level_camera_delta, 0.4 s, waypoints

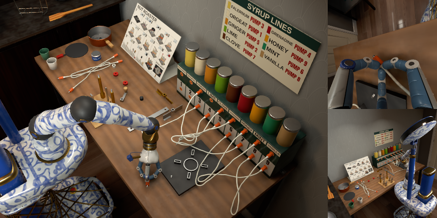R -74 1297 700, -6 82 -57, 8 58 81, 8, tips 0 -15 131, 9 4 133, -10 4 133. Base. Camera 1324, 0 76 65, 100 0 0

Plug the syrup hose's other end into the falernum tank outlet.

R502490505500495500492t500505497i489495492m511495493 B500500500
